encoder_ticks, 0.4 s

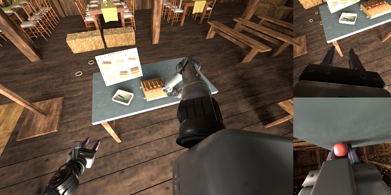R joints -33 81 -36 73 -58 -32 48, -76 -773 20, -63 -51 -58, 64 -77 -1, 35. L joints 72 19 -87 99 -38 -13 -121, 469 -165 252, 18 -75 -63, -96 0 -27, 44. Torso joints 544. Head -81 53. Camera 172 -73 819, 10 -59 -80, -99 -16 0
1670,2966,1636,2873,1390,1683,2589,35,2871,2266,1060,3180,1619,1900,668,44,544,1128,2651

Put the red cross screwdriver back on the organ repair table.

1669,2967,1636,2874,1390,1684,2590,48,2872,2266,1061,3180,1619,1900,668,44,544,1128,2651
